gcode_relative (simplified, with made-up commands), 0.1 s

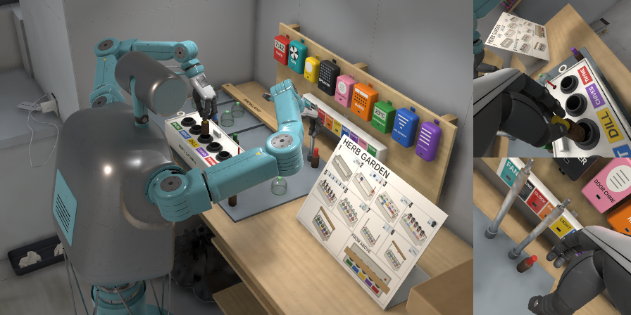R 662 -34 166, 0 0 -100, 100 6 0, 58, tips 15 10 124, 24 84 125, 6 83 125. L 428 208 185, 1 0 -100, -26 97 0, 7, tips 14 -33 124, 24 -54 125, 7 -56 125. Base. Camera -351 -1320 1193, 42 71 -57, 86 -50 1

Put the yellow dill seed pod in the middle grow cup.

T1 G91 G1 X17.9 Y2.9 Z-6.6 A-0.1 B0.1 C-0.8 S58.1
T2 G91 G1 X0.0 Y0.0 Z0.0 A0.0 B0.0 C0.0 S0.0
